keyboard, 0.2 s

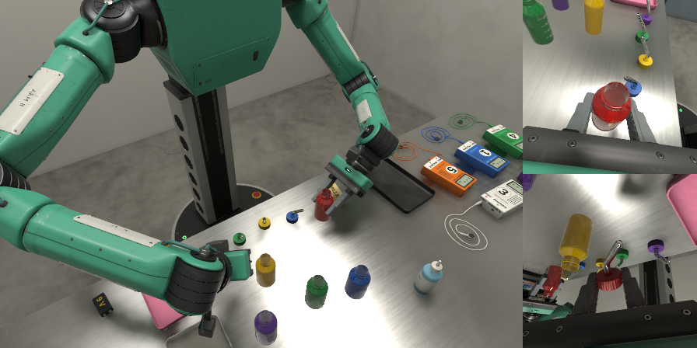R -71 601 361, 18 75 64, -98 20 3, 31. L 144 648 539, -64 64 -42, -55 0 83, 43. Camera 711, -2 70 71, 100 2 0

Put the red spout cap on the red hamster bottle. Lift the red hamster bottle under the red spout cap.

R> d30 r34 w18 k3 q8 l20 x10 L> d6 r13 s7 e2 x10
